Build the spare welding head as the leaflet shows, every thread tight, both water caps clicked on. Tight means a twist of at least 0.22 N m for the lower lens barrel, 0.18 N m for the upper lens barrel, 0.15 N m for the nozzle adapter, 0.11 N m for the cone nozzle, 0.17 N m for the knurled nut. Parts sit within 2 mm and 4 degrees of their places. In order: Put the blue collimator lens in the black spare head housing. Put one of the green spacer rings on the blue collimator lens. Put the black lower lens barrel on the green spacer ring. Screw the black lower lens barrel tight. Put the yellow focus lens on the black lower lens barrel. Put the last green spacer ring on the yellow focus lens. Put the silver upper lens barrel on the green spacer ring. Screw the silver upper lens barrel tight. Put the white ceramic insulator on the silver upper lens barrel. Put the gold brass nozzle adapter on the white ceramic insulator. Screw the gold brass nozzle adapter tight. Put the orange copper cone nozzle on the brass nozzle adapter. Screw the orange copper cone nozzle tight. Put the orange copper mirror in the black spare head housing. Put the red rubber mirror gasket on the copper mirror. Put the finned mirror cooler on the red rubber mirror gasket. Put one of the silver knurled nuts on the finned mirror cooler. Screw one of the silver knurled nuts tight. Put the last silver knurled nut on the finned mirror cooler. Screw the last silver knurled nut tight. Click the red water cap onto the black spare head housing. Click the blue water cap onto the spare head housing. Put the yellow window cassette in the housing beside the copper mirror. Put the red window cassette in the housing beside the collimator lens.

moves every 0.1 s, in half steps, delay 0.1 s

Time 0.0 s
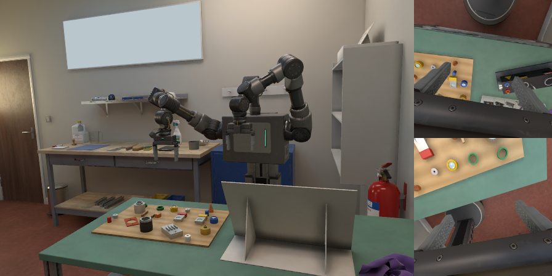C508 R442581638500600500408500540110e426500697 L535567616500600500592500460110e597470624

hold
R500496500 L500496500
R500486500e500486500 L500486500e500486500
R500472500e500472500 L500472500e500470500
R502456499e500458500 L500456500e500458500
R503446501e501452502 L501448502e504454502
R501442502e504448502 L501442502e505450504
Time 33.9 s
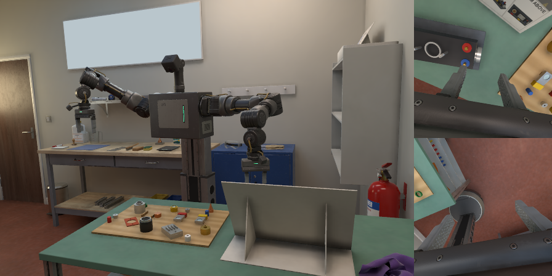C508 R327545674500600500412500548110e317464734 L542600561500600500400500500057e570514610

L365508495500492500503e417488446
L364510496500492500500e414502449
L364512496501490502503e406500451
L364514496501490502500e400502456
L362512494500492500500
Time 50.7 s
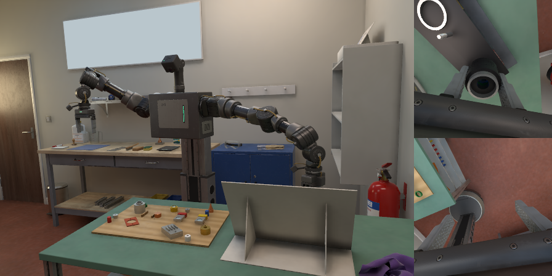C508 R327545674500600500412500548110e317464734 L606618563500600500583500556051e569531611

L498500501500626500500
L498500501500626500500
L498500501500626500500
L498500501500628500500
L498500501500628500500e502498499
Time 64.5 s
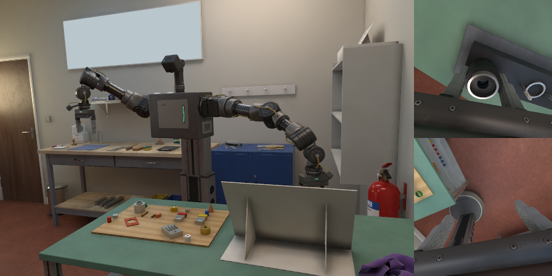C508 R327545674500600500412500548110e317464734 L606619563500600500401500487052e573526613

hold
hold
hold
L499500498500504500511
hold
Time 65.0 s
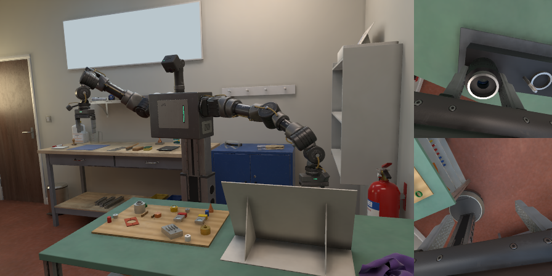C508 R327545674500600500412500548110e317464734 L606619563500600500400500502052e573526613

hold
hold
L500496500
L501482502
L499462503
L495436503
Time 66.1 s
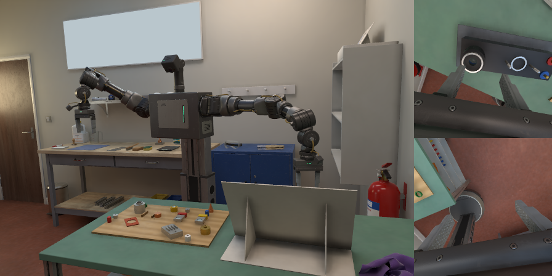C508 R327545674500600500412500548110e317464734 L598601565500600499400500503063e582515622

L371488536
L368496536501500502500
L368504536
L369510537501498502497
L370514539
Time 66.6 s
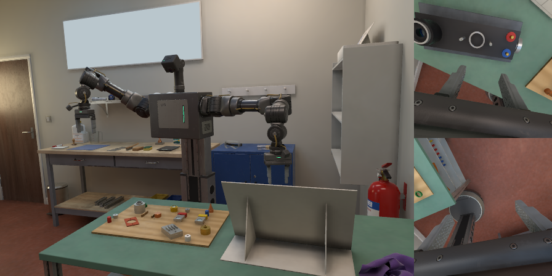C508 R327545674500600500412500548110e317464734 L568597573501600499400501503060e588516629

L369516540
L370518539
Re500500500 L368520539502500503496e452486445
L368522539
L368522539501500502500
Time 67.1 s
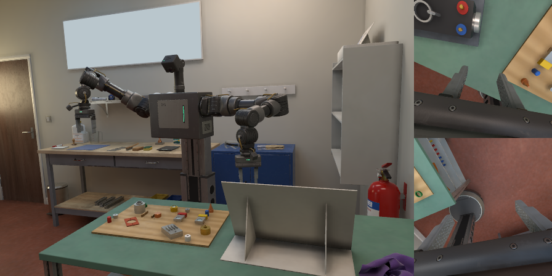C508 R327545674500600500412500548110e317464734 L537601582501600499400501503053e580514620

L369526540
L368526539
L372526538e398502431
L370528539501500502497e383504433
L374528537
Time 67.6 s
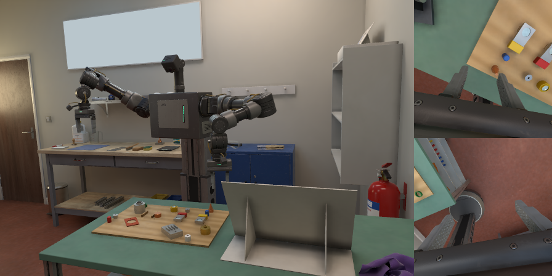C508 R327545674500600500412500548110e317464734 L506607591501600499400501503053e559514603

L374530537
L373530535
L378536536
L378542536
L385544532e371534489
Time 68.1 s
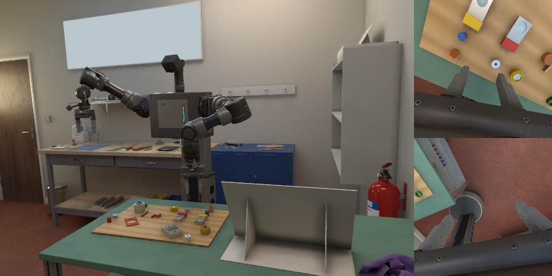C508 R327545674500600500412500548110e317464734 L475614600500600500400500503050e528518591

L402548528e386534498
L423548521
L455544515
L477534505
L494522502
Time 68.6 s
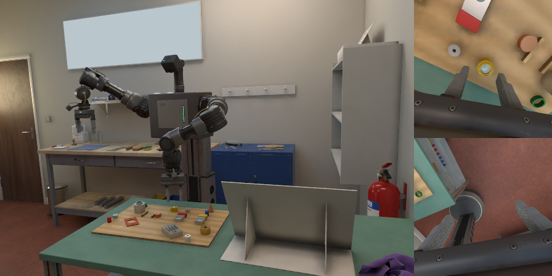C508 R327545674500600500412500548110e317465734 L453626606500600500400500503050e503527590

hold
hold
hold
L501512502
L503526501
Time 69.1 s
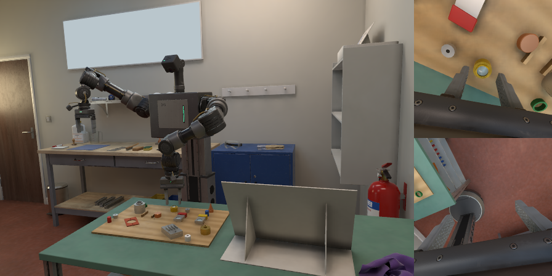C508 R327545674500600500412500548110e317464734 L452628607500600500400500503050e502529590

L503532501
L502528499
L500518500
hold
hold
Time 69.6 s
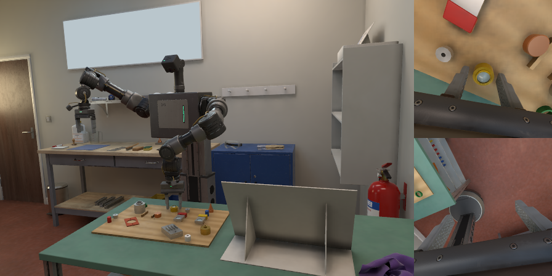C508 R327545674500600500412500548110e317465734 L452635607500600500400500503050e502534591

L499498503500500500460
L500498500500500500460
L500500500500500500460
L500500500500500500460
L500500500500500500490
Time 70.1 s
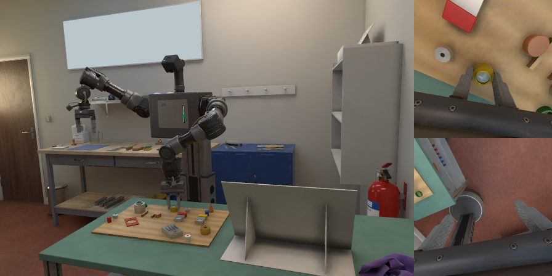C508 R327545674500600500412500548110e317465734 L452635607500600500400500503034e502534591

L500500500500500500490
L500500500500500500490
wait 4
L508484497
L518468495
L546452487
L575446480
L601444472
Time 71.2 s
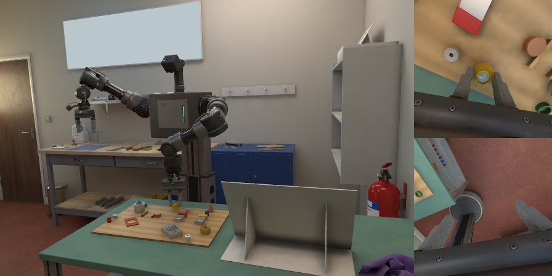C508 R327545674500600500412500548110e317465734 L456630606500600500400500503034e506530590

L613452469e619452506
L620458467500498500500
L621462466
L622466468502498499500
L623466465502498499500
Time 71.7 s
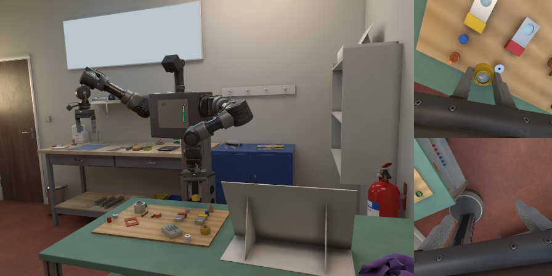C508 R327545674500600500412500548110e317464734 L483618598499600499400499502034e536520593

L623468465
L625470464499498498500
L627474465e605484565
L625474464500498500500e594488568
L625474464500498500500e585492569
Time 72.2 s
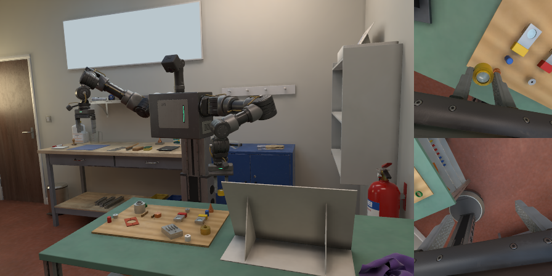C508 R327545674500600500412500548110e317464734 L513610589500600500400500501034e565515606

L626474466
L627476465499498498500
L625478464499496498500
L626478463
L625480464
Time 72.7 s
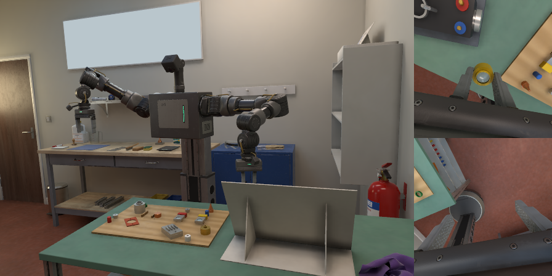C508 R327545674500600500412500548110e317464734 L544604581499600500400499499034e583515622

L625482464499498498500
L626482463
L628484462499498498500
L626488463
L625494464501498497500
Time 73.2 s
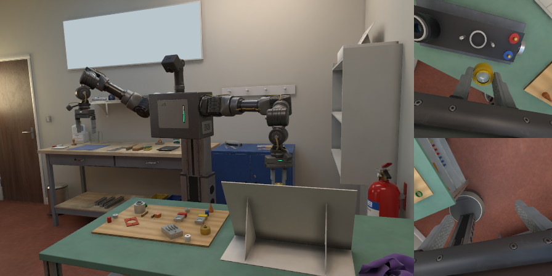C508 R327545674500600500412500548110e317464734 L574600572499600500400499497034e588516629

L620500465
L607510466e455498441
L587520472e445504438
L557524477498500497500
L530524488
